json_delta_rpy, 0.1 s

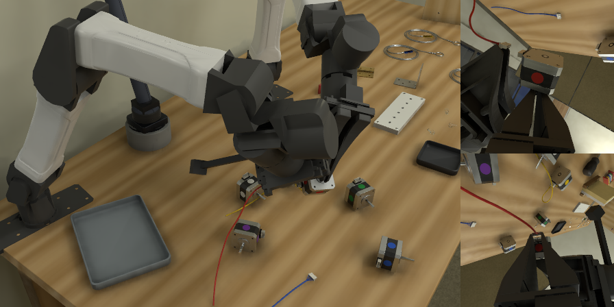R 415 -26 144, -3 70 -72, -70 50 51, 13. L 463 18 159, 56 -66 -50, 61 73 -30, 4. Camera 792 -503 651, -58 55 -60, 69 72 0

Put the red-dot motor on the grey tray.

{"right": {"position": {"x": 1.1, "y": 0.3, "z": 0.0}, "rotation": {"roll": 0.0, "pitch": -0.2, "yaw": -0.1}, "grip": 0.12}, "left": {"grip": 0.00}}
